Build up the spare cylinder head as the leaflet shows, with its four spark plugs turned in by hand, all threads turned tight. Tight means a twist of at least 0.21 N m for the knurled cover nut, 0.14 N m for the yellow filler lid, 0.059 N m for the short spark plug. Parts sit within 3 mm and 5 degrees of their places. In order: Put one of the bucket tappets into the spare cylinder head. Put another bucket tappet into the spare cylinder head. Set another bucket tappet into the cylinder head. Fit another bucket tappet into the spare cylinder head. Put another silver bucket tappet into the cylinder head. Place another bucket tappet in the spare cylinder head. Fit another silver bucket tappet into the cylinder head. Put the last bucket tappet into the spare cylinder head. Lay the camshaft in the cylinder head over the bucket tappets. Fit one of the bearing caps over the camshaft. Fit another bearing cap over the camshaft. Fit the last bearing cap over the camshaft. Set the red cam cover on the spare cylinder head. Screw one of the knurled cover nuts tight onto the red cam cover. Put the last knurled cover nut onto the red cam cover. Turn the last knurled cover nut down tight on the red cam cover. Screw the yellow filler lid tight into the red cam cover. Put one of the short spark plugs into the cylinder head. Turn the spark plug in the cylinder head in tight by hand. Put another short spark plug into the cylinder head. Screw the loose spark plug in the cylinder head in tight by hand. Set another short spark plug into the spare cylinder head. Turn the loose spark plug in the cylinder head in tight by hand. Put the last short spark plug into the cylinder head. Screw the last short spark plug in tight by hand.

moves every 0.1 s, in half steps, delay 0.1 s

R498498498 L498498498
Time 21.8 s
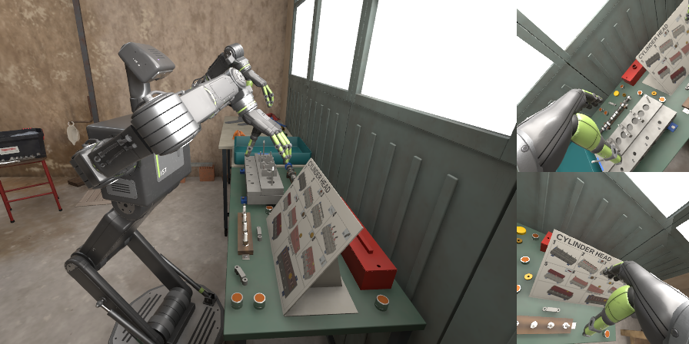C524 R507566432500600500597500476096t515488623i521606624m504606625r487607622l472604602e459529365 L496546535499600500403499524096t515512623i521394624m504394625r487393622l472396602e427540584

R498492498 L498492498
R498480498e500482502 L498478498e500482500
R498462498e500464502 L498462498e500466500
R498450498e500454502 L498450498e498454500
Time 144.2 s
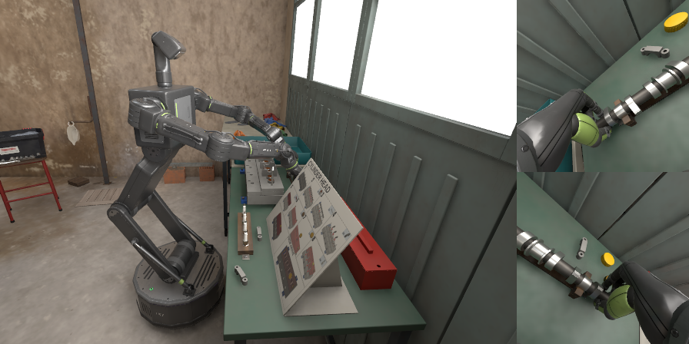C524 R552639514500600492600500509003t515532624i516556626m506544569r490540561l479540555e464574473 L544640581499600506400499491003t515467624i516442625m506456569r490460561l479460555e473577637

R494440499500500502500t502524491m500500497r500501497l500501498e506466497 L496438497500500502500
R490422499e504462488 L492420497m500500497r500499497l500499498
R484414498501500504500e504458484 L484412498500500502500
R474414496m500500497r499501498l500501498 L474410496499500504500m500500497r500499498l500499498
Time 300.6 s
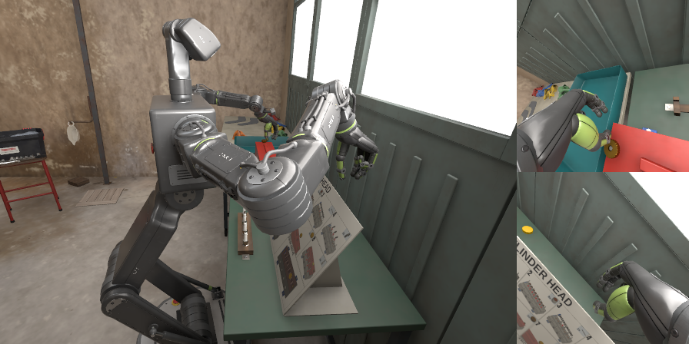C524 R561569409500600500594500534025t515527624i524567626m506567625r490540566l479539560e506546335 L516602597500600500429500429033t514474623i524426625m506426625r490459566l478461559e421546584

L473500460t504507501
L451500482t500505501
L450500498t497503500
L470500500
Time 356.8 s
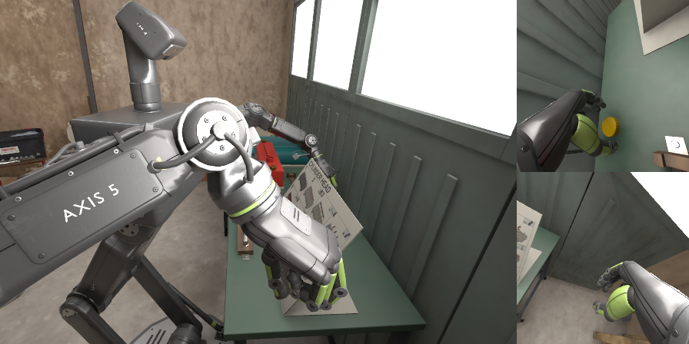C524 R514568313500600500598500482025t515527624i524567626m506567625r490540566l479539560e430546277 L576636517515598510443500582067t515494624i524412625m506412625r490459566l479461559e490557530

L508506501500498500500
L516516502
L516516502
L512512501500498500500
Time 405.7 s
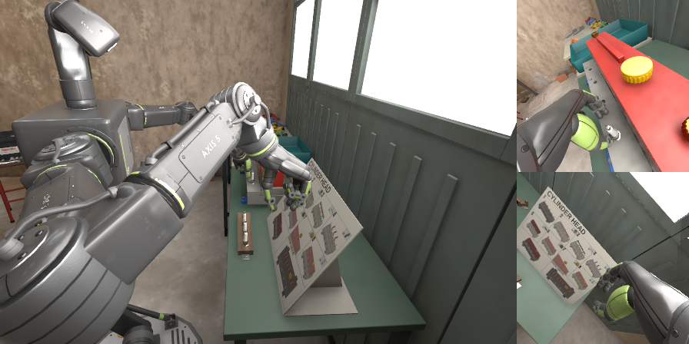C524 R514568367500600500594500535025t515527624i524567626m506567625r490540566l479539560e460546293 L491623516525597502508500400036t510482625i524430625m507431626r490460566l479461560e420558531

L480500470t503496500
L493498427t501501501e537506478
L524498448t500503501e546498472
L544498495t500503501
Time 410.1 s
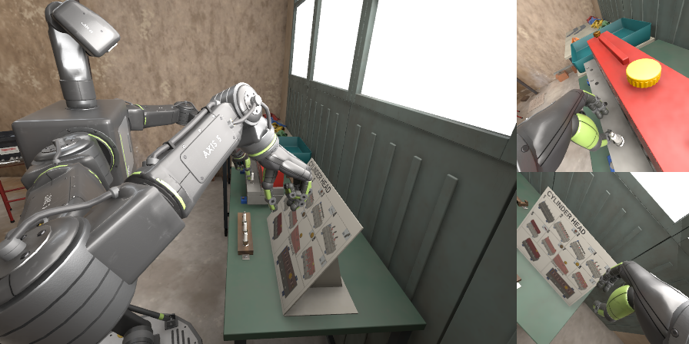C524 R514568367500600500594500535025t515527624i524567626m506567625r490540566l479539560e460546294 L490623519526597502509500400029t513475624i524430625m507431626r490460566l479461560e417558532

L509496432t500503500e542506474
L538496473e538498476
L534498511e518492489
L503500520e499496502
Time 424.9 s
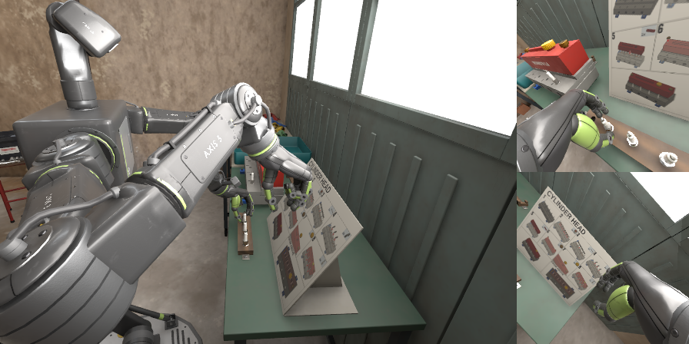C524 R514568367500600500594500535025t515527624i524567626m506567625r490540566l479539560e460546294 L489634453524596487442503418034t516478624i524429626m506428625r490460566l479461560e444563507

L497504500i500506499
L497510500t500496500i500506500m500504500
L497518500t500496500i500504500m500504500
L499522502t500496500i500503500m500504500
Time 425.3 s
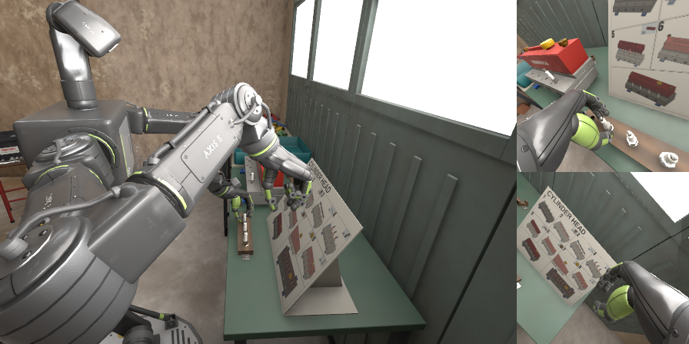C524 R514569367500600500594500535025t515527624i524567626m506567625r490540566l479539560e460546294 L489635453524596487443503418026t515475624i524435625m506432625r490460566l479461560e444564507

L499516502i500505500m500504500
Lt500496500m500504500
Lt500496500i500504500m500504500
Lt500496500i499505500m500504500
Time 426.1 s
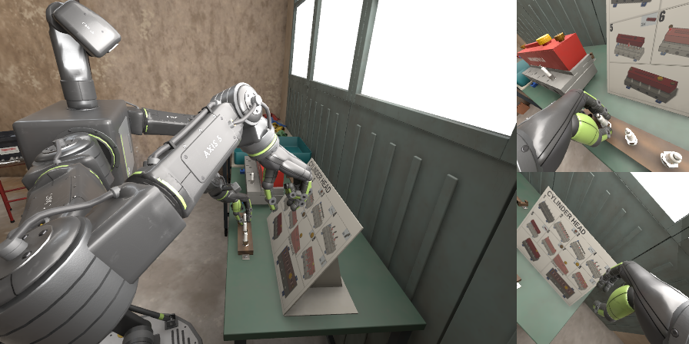C524 R514568367500600500594500535025t515527624i524567626m506567625r490540566l479539560e460546294 L489638453524596487443503418012t515469625i524443626m506441625r490460566l479461560e444566506

Lt502484496i499506498m500504498r500500497l501500497
L497496500t501488497i499505499m500504498
L497492500i499506498r500500497l501500497
L497488500m500506498r500500497
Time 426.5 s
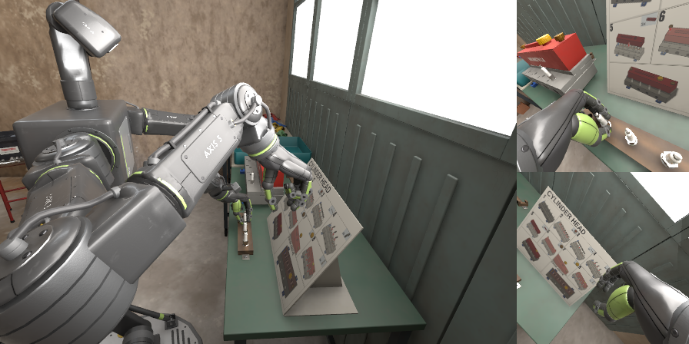C524 R514569367500600500594500535025t515527624i524567626m506567625r490540566l479539560e460546294 L489638453524596487443503418010t515466624i524442625m506440625r490460564l479461557e444566506

L499484502l500500497e504484498
L498474503m500506497r500500497l500500498
L498450516500494500500t501489496l500500498
L498430533500488500500r500499497l500499498
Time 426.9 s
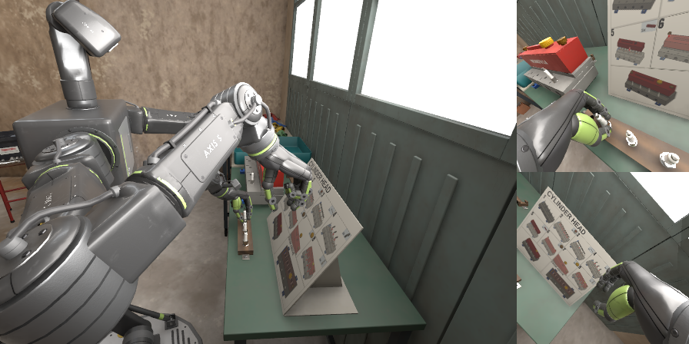C524 R514568367500600500594500535025t515527624i524567626m506567625r490540566l479539560e460546294 L489636453524596487443503418010t515467624i524443625m506440625r490460561l479461555e445563507

L499416552500482500500t502488496l500499498e479450537
L498414566500478500500i498506498e474448538
L497422578500476500500t502487496m499506497r499499498l500499499e465452546
Re499498502 L497434588500476500500t502486495i498507497m499507497l500499499e457460547
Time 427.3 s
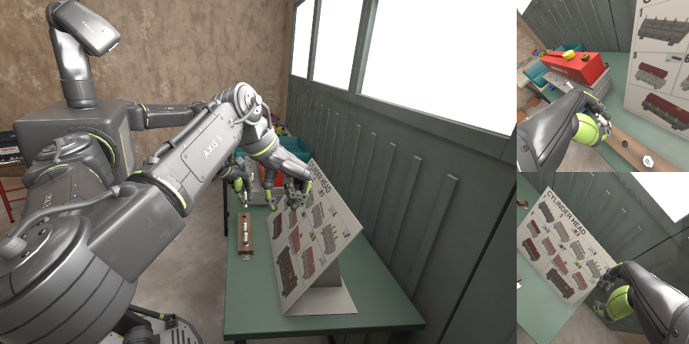C524 R514568367500600500594500535025t515527624i524567626m506567625r490540566l479539560e460545294 L489618463525596491453503412010t515467624i524443625m507440625r491459558l479460552e440553514

L492452597502474501500e450474550
L489468604502474501500r500498499l500499499e447480547
Re505504504 L489482607500476500500t502486496i499507498e442486547
L490492610500476500500e440496543
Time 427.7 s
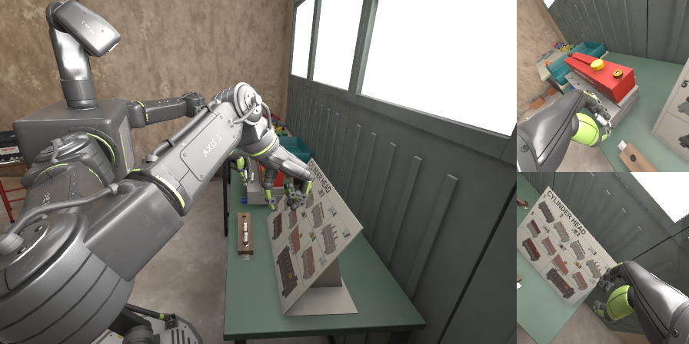C524 R514568367500600500594500535025t515527624i524567626m506567625r490540566l479539560e459544293 L488608484526597496471504404009t515466624i523443625m506441625r490458556l478459551e429547525

L485498609500476500500e442502537
L487492610501476498500e442496534
L491498611500476500500e451502525
L501504608502474501500e464504518
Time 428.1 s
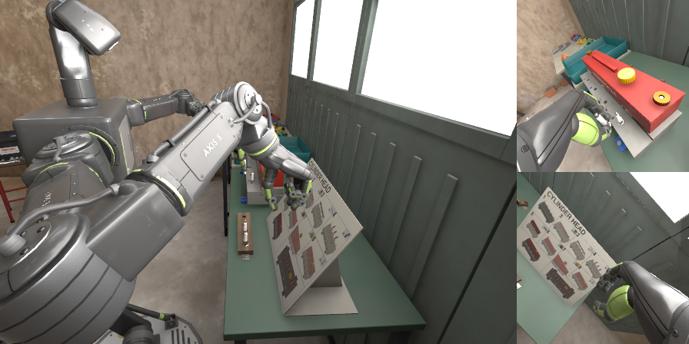C524 R514568367500600500594500535025t515527624i524567626m506567625r490540566l479539560e460545293 L486607505526596499486503401009t515466624i524443625m506440625r490457556l478458551e416546533

L521518596500476500500
L536534582500478500500
L529544552503486500500
L513544520503494500500
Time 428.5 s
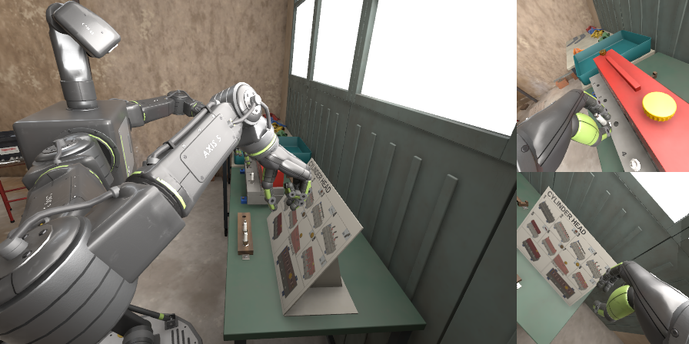C524 R514568367500600500594500535025t515527624i524567626m506567625r490540566l479539560e460546294 L489610527525597504505503400009t515466624i524443625m506440625r490457556l478458551e413548535

L500528503
hold
L497498498
L498498499
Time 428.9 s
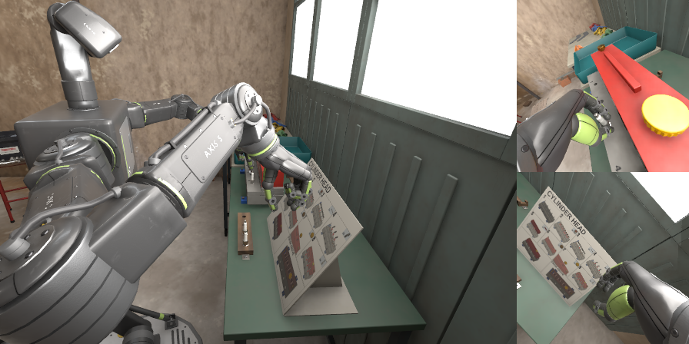C524 R514568367500600500594500535025t515527624i524567626m506567625r490540566l479539560e460546294 L491617532525597506509504401009t515466624i524443625m506440625r490457556l478458551e414552534

hold
hold
L500498500
hold
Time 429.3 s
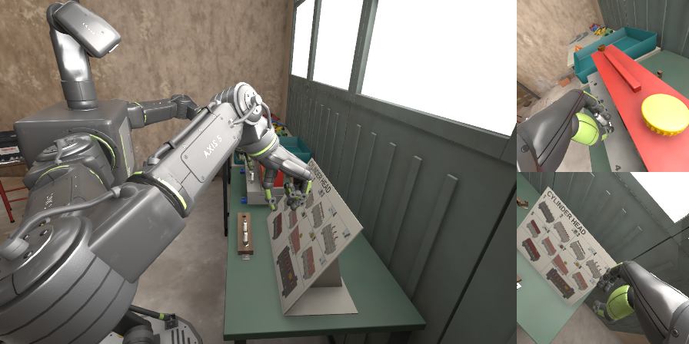C524 R514568367500600500594500535025t515527624i524567626m506567625r490540566l479539560e460546294 L492617532525597506509504401009t515466624i524443625m506440625r490457556l478458551e415552534

L498498499
hold
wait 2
L498498499
L501500498500500503500
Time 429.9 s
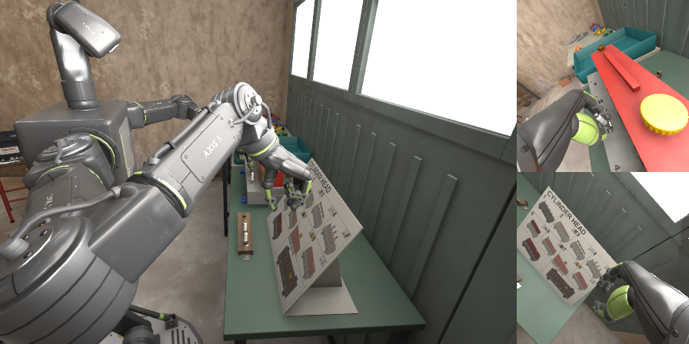C524 R514568367500600500594500535025t515527624i524567626m506567625r490540566l479539560e460546294 L492617532525597506509504401009t515466624i524443625m506440625r490457556l478458551e415552534

L501502498501500506500
L501504498501500506500
L500506497499500504500
L498506499
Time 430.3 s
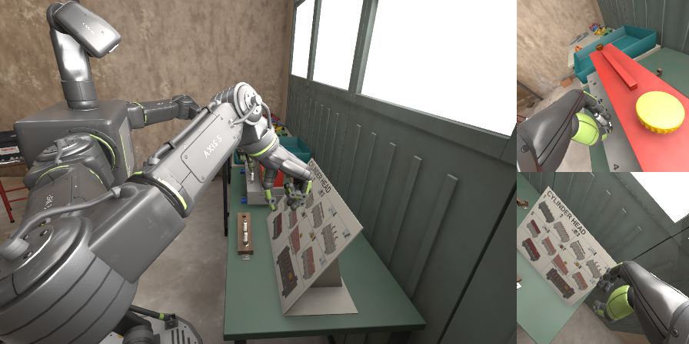C524 R514568367500600500594500535025t515527624i524567626m506567625r490540566l479539560e460546294 L493619531522597507509505401009t515466624i524443625m506440625r490457556l478458551e417552533

L497506500
L497506500
L498508499
L498508499e504496498
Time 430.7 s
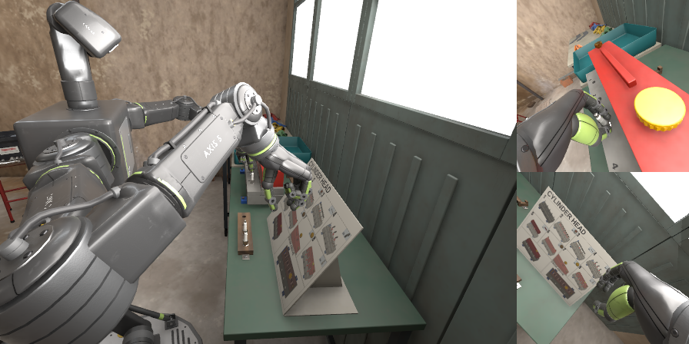C524 R514568367500600500594500535025t515527624i524567626m506567625r490540566l479539560e460546294 L492620531521598506509504401009t515466624i524443625m506440625r490457556l478458551e417553533

L497506500
L497504500t500487496
L497496500i498508498m500508497
hold
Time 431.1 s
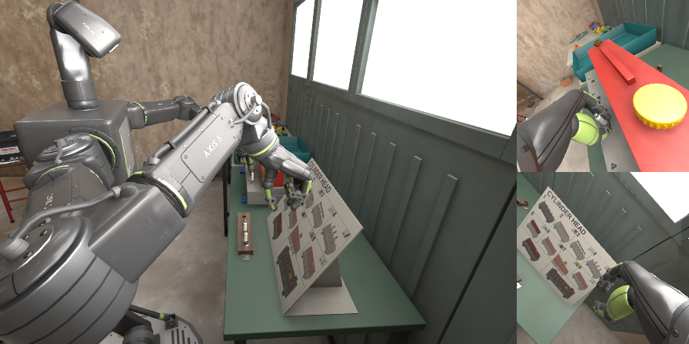C524 R514568367500600500594500535025t515527624i524567626m506567625r490540566l479539560e460546294 L493622531521598506509504401009t516466624i524444625m506440625r490457556l478458551e418552532

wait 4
Lt500492498i499504498m500505498
Lt500499500i500501500m500501500
Lt500502500i500498500m500498500
Lt500504500i500496500m500496500
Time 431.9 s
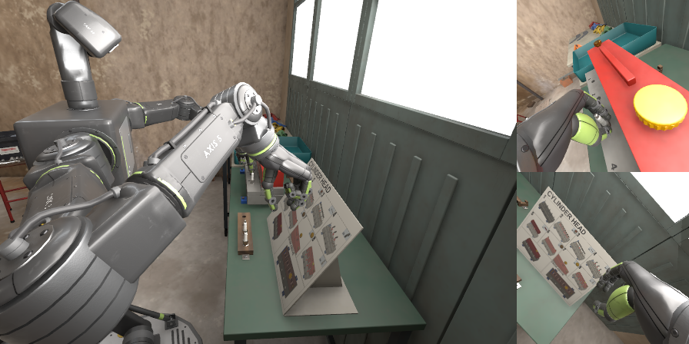C524 R514568367500600500594500535025t515527624i524567626m506567625r490540566l479539560e460546294 L492621532521598506509504401011t515467624i524443626m506440625r490457556l478458551e418552533

Lt500509500i500489500m500491500r500501502l500501501
Lt500510500i500485500m500489500r500502504l500502504
Lt500505500i500490499m500494500r500501503l501503504
Li500496499m500499500r500501506l501501505
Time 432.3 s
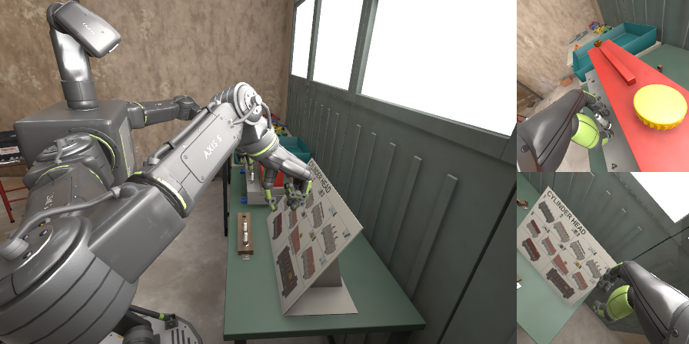C524 R514568367500600500594500535025t515527624i524567626m506567625r490540566l479539560e460546294 L492621531521598506509504401030t515476624i524431626m506430625r490459558l478460553e418552533

Li500501500
Ll500500502
L498498499r500500502l500500502
Lr500500502
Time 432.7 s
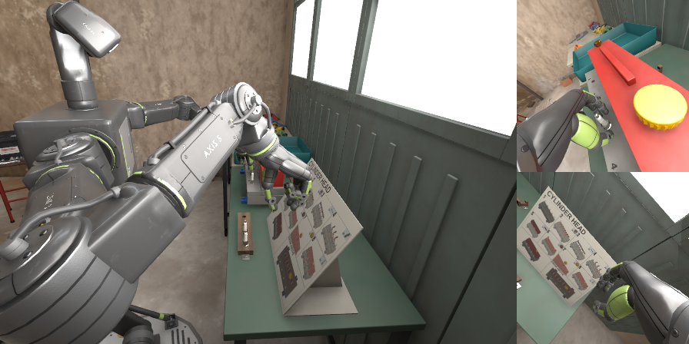C524 R514568367500600500594500535025t515527624i524567626m506567625r490540566l479539560e460546294 L493621531521598506509504401030t515476624i524430626m506431625r490459563l478461557e418552533

L498498503500500497500l500500502
L499500514495500494500r500500502
L496500519492500491500r500501501
L481498518l501500501
L475496516
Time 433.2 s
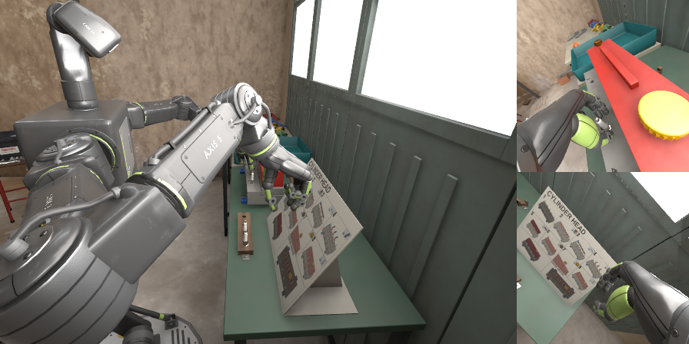C524 R514568367500600500594500535025t515527624i524567626m506567625r490540566l479539560e460546294 L493622533525597503509501400030t515476624i524431626m506431625r490459566l478461559e415553534

L480496520
L488498523t500496500
L498498526t500493499
L497498530t501491499
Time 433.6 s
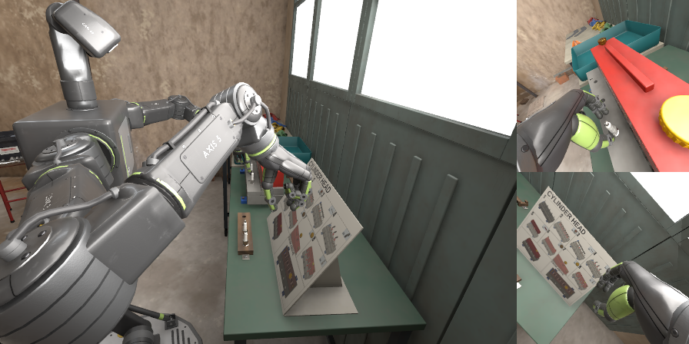C524 R514568367500600500594500535025t515527624i524567626m506567625r490540566l479539560e460546294 L489621536525597502509500400036t514482625i524431626m506431625r490460566l479461560e410553536

L486498532t504489499
L479498504501500498500t506491499
L484500448t502499500
L506498429t500503500e536500485
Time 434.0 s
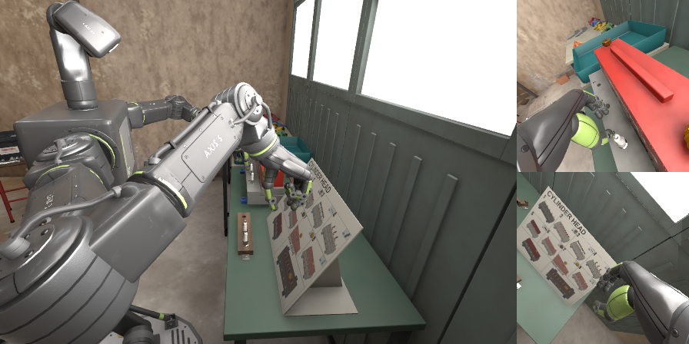C524 R515568368500600500594500535025t515527624i524567626m506567625r490540566l479539560e460546294 L487622541526597502509500400027t515472624i524431626m506431625r490460566l479461560e407553538

L537496468e544496481
L538496509
L508500519
L482498517
